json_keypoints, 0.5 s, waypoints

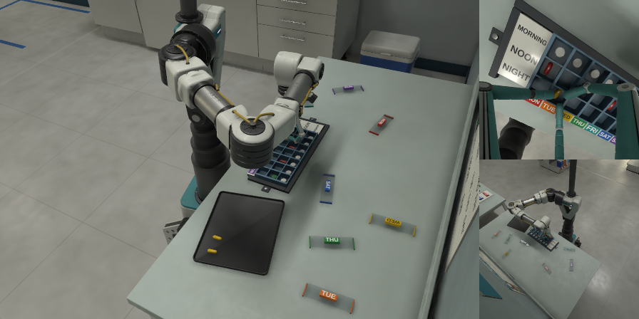R 346 -93 850, 0 0 -100, -16 -99 0, 19, tips 0 -16 166, 14 8 166, -13 8 166. Base. Camera 588 -1121 1744, -28 68 -68, 95 32 -7
{"arm": {"points": [346.8, -92.8, 969.6, 349.6, -73.7, 849.5, 343.3, -112.0, 849.6], "thumb": [0.0, -15.8, 166.2], "index": [13.6, 8.0, 165.8], "middle": [-13.4, 8.4, 165.9]}, "base": [0.0, 0.0, 0.000]}

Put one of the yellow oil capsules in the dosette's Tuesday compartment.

{"arm": {"points": [345.9, -100.7, 983.2, 349.9, -73.8, 863.3, 341.0, -127.4, 863.2], "thumb": [0.0, -21.5, 168.0], "index": [21.7, 12.0, 168.9], "middle": [-20.4, 11.8, 168.5]}, "base": [0.0, -0.1, 0.000]}
